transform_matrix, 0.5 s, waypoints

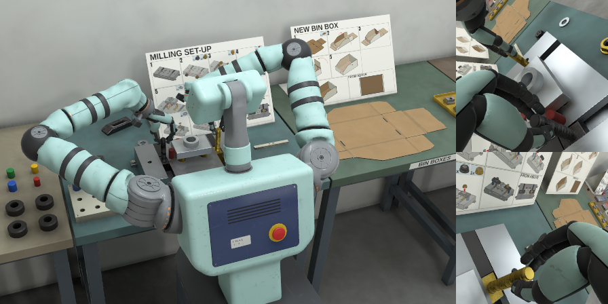R 471 -83 124, 0 0 -100, 40 -92 0, 20, tips 12 23 104, 19 55 105, 5 55 105. L 470 92 123, 0 0 -100, -6 100 0, 16, tips 15 -24 103, 20 -51 104, 5 -55 105. Base. Camera -892 449 1135, 74 -31 -60, -36 -93 4
right matrix: 0.919 0.395 -0.005 0.471 0.395 -0.919 -0.001 -0.083 -0.005 -0.001 -1.000 0.124; gripper: 0.020; thumb: 0.012 0.023 0.104; index: 0.019 0.055 0.105; middle: 0.005 0.055 0.105
left matrix: -0.998 -0.061 -0.003 0.470 -0.061 0.998 0.001 0.092 0.003 0.001 -1.000 0.123; gripper: 0.016; thumb: 0.015 -0.024 0.103; index: 0.020 -0.051 0.104; middle: 0.005 -0.055 0.105
base: 0.000 0.000 0.000

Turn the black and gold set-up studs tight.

right matrix: 0.119 0.993 -0.004 0.472 0.993 -0.119 -0.003 -0.083 -0.003 -0.003 -1.000 0.125; thumb: 0.013 0.023 0.104; index: 0.020 0.055 0.105
left matrix: -0.450 -0.893 -0.007 0.470 -0.893 0.450 -0.002 0.091 0.005 0.005 -1.000 0.124; gripper: 0.019; thumb: 0.013 -0.023 0.104; index: 0.020 -0.055 0.105
